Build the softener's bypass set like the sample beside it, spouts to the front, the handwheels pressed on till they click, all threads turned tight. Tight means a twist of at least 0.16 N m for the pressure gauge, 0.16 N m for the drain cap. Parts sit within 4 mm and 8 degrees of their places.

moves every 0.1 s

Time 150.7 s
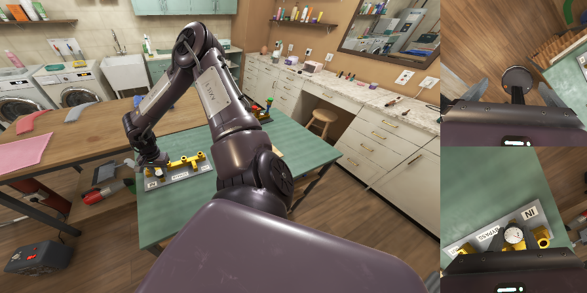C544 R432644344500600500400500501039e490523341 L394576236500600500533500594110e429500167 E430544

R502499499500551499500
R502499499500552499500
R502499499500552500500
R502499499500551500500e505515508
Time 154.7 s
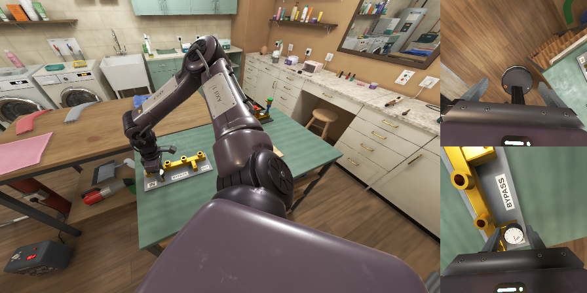C544 R432644344500600500529500404054e494529345 L394576236500600500533500594110e429500167 E430544

R501499499501449500500
R501499499500450500500
R500499499500450500500e493494495
R500499499500449500500e495498497
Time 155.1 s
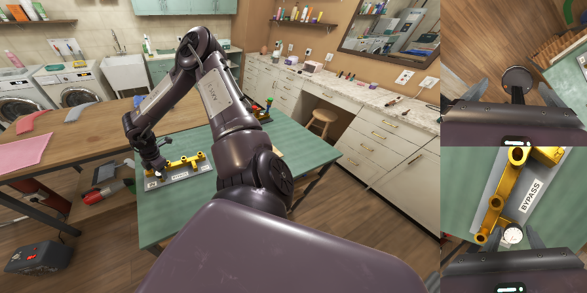C544 R432644344500600500583500444054e491525342 L394576236500600500533500594110e429500167 E430544

R501499499500449500500e497500499
R501498499500449500500e496499498
R501499499500450500500e496499498
R501499499500450501500e498502500
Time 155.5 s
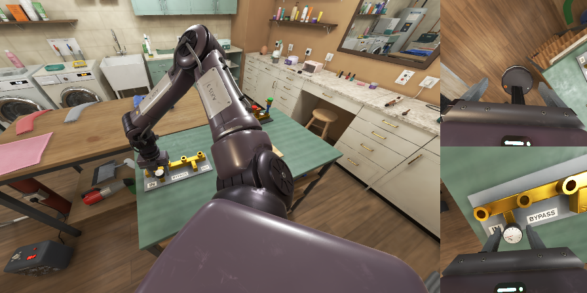C544 R432644344500600500596500527054e490524342 L394576236500600500533500594110e429500167 E430544

R501499499500449501500e498501500
R501499499500449500500e497502500
R501499498501449500500e496501499
R500499498500449500500e497501499
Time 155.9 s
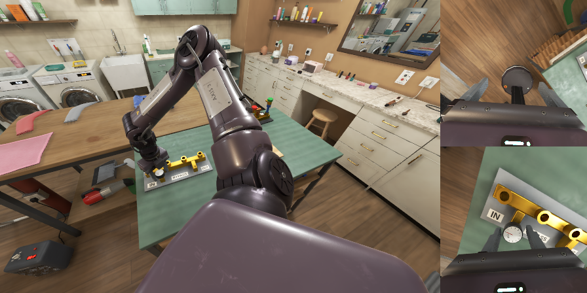C544 R432644344500600500549500587054e490524342 L394576236500600500533500594110e429500167 E430544

R500499499500450500500e498502500
R501499499500450500500e497500499
R501499499500449500500e498501500
R501499499500449500500e497501500
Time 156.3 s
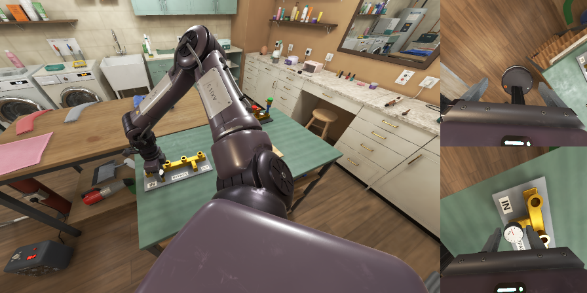C544 R432644344500600500473500596054e490524342 L394576236500600500533500594110e429500167 E430544

R501499499500450500500e497501499
R500498499500449501500e498501500
R501499499500449500500e497500499
R501499499500449500500e498501500
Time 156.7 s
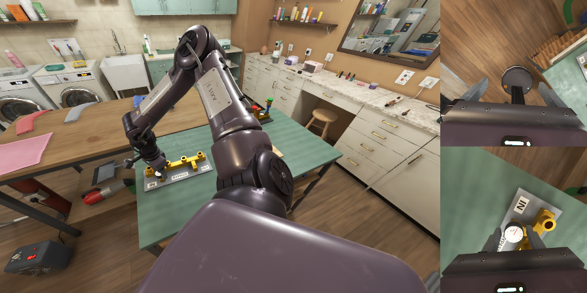C544 R432644344500600500413500550054e490524342 L394576236500600500533500594110e429500167 E430544

R501499498500449500500
R501499499500453500460e492494493
R501499499500471500460
R500500498500490500460
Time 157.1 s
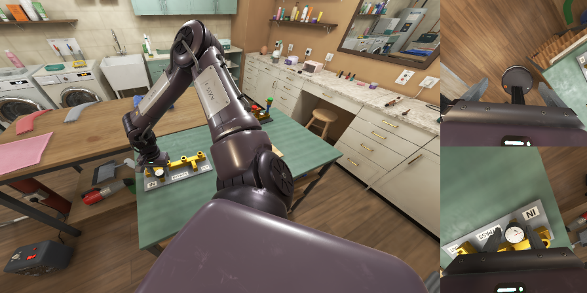C544 R432644344500600500400500497054e489522340 L394576236500600500533500594110e429500167 E430544

hold
R501499499
R501499499500501500460
R502499499500501500490
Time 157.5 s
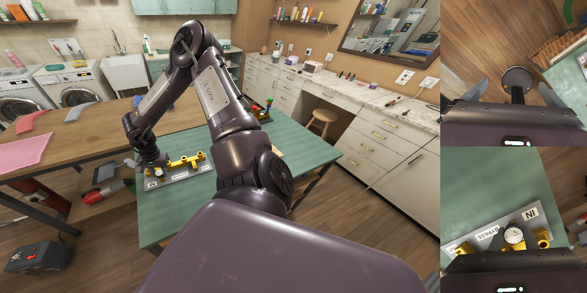C544 R432644344500600500400500497039e489522340 L394576236500600500533500594110e429500167 E430544

R502499499500500500490
R502499499500500500490
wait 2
R502499499500522500500
R502499499500543500500
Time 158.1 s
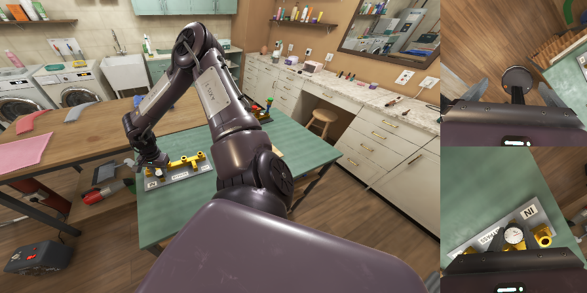C544 R432644344500600500402500519039e490523341 L394576236500600500533500594110e430500167 E430544

R502499499500550500500
R502499499500551500500
R502499499500551500500e505514509
R502499499500551500500
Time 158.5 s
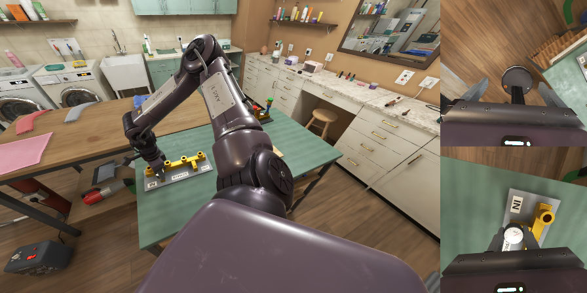C544 R432644344500600500443500582039e493528344 L394576236500600500533500594110e430500167 E430544

R502499499500551500500
R502499499500551500500
R502499499500551500500
R502498499500551500500
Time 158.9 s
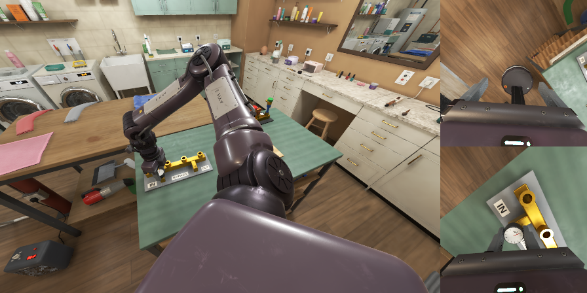C544 R432644344499600500516500599039e495532347 L394576236500600500533500594110e429500167 E430544

R503498499500551500500e499505501
R502498499500551500500e497500499
R502498499500550500500
R502498499500550500500e497499499
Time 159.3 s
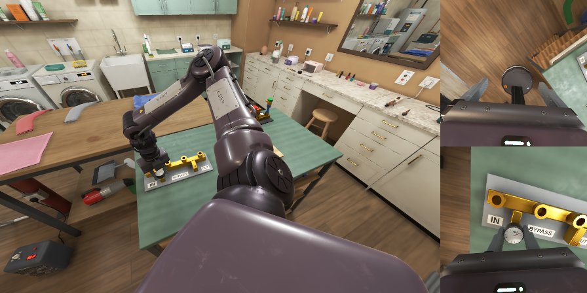C544 R432644344500600500580500560039e496534348 L394576235500600500533500594110e430500167 E430544

R502498499500551500500
R502498499500551500500e496498498
R502498499500551500500
R502498499500551500500e498501500
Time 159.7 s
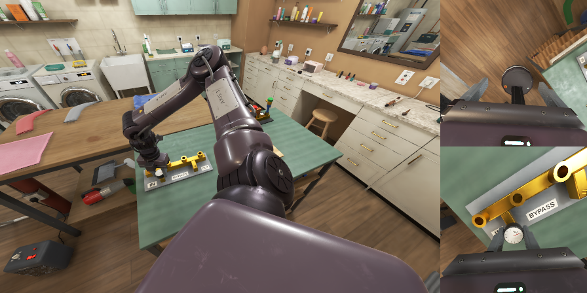C544 R432644344500600500599500486039e496534347 L394576236500600500533500594110e430500167 E430544

R502498499499551500500e497499499
R502498499500551500500
R502498499500551500500e497500499
R502498499500551500500e496498498
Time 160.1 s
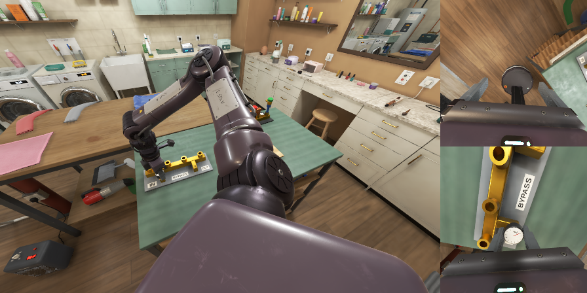C544 R432644344500600500562500421039e496534347 L394576236500600500533500594110e429500167 E430544

R502498499500551500500e495498498
R502498499500548500500
R502498499500530500500
R501498499500512500490
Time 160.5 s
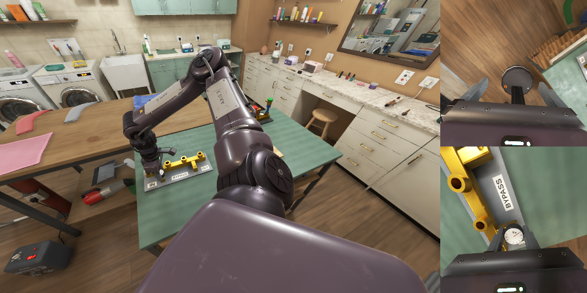C544 R432645344500600500514500401039e496534348 L394576236500600500533500594110e429500167 E430544

R501498499500503500490
R501498499500501500490
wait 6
R500498499
R500497499
hold
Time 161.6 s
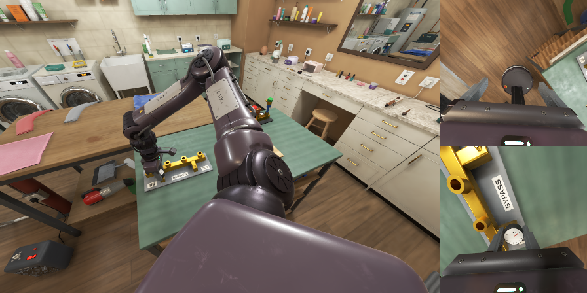C544 R432644344500600500512500401039e496534348 L394576236500600500533500594110e429500167 E430544

hold
R500497499500500500500
R500497499500499500521
hold
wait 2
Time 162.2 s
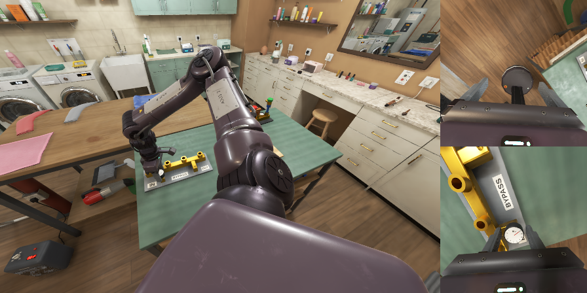C544 R432644344500600500513500401059e496534348 L394576236500600500533500594110e429500167 E430544

hold
hold
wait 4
R501500499
hold
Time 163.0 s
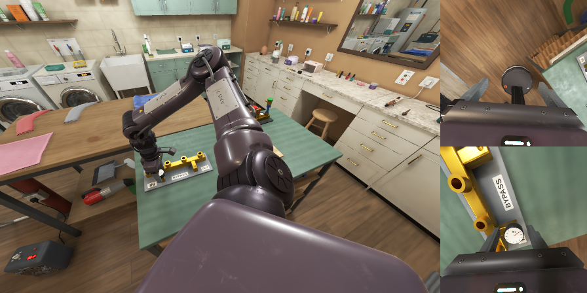C544 R432644344500600500513500401060e496534348 L394576236500600500533500594110e429500167 E430544

hold
hold
R501488498
R502477499
R508470501
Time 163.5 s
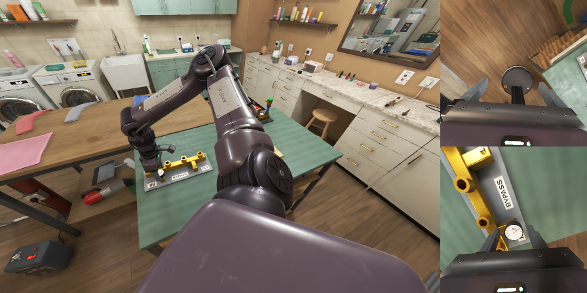C544 R432640344500600500513500401060e498532347 L394577236500600500533500594110e429500167 E430544

R518469504500499500493
R534477510500493500500
R547488515500487500500
R550496517500485500500
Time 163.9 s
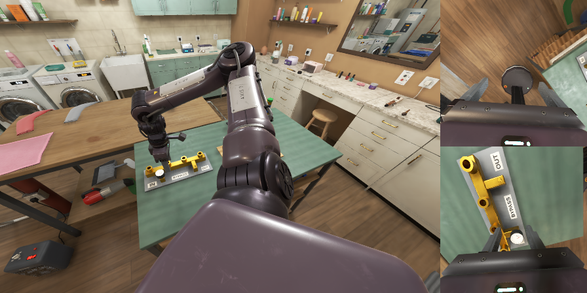C544 R446630349500600500523500403053e516533350 L394577236500600500533500594110e429500168 E430544

R549500516501486500500
R537501511501489499500
R521501505500493499500
R514500503500496499500e510511499
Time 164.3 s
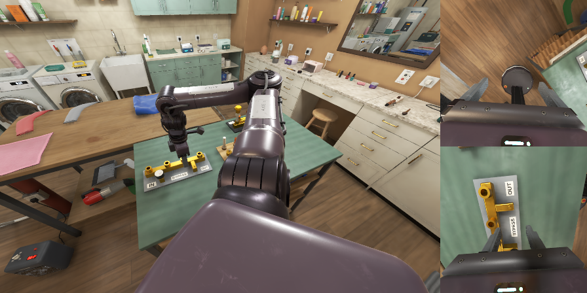C544 R460630354499600500539500408053e532549351 L393576235500600500533500594110e428500167 E430544

R513500503501496499500e508496497
R514499503501496499500e507487496
R515499503500496500500e508483495
R515500503500497500500
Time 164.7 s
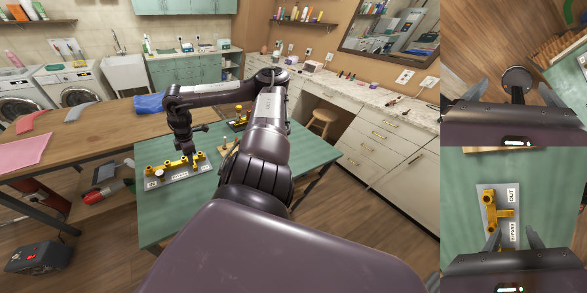C544 R465630356500600500544500410053e537544349 L394576235500600500533500594110e429500167 E430544

R515501502500497500500
R517501504500495500500
R531501510500490500500
R547502514500486500500
